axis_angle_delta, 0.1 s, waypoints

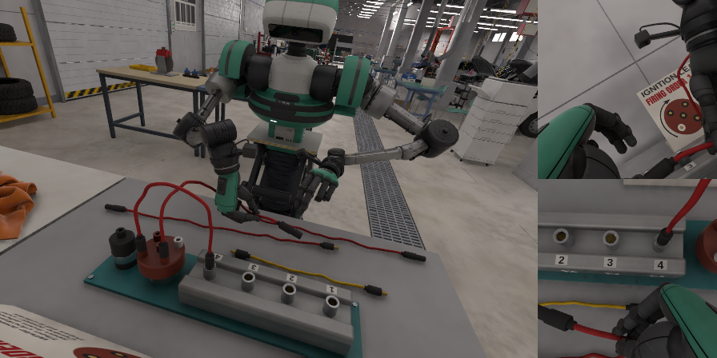R 485 38 129, -48 54 -69, 72 -20 -67, 0, tips 13 41 125, 25 52 126, 6 46 124, -10 43 56, -22 42 51. L 463 148 173, 72 -20 -66, -67 5 -74, 32, tips 15 -23 125, 24 -70 125, 6 -70 125, -10 -40 66, -22 -39 60. Base. Camera 989 176 523, -86 -19 -48, -28 95 11

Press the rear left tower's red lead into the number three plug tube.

right position: 0.0 0.0 0.0; rotation: 0.81 -0.36 -0.46 0.1; thumb: 0.8 4.6 -2.8; index: -0.8 -2.4 -1.3; middle: -0.3 -2.0 -1.3; ring: 0.0 -0.1 0.1; little: 0.0 0.0 0.0
left position: 0.5 -1.5 -1.6; rotation: 0.14 -0.39 0.91 7.7; gripper: 3.1; thumb: 0.0 0.0 -0.1; index: 0.0 0.0 0.0; middle: 0.0 0.0 0.0; ring: 0.0 0.1 0.0; little: 0.0 0.0 -0.1
base: 0.0 -0.1 0.0
